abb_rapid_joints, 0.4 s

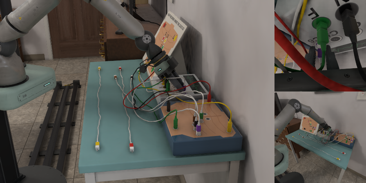R joints -22 46 -6 87 -28 9 40, 746 186 84, 64 5 -76, -8 100 0, 19. Torso joints 444. Base. Camera 1130 -918 567, -42 82 -39, 89 45 -3
MoveAbsJ [-21.5,46.1,-6.4,86.7,-27.8,9.2,39.8], vmax, fine, tool0;
g_MoveTo 18.9;
Set_torso [443.8];
Set_base [0.0,0.0,0.0];

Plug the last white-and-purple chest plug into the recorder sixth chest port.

MoveAbsJ [-20.0,42.0,-3.9,89.1,-27.0,11.8,38.6], vmax, fine, tool0;
Set_base [0.1,-0.1,0.0];
